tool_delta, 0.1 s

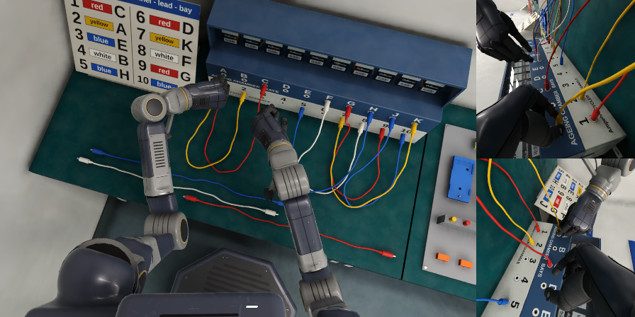R 86 990 400, 41 56 72, -86 -4 52, 13, tips 15 27 124, 15 66 126, 6 43 74, -10 40 66, -22 39 59. L -59 1019 506, 25 56 79, -96 4 28, 1, tips 15 -36 124, 16 -58 126, 6 -45 64, -10 -43 57, -21 -41 52. Base. Camera 1148, -1 96 28, 100 1 0

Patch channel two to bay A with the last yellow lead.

R500500500500500500499t500500500i500500500m500500500r500500500l501500499 L498500503500500500499t502488496i502512496m500500499r500500499l500499499
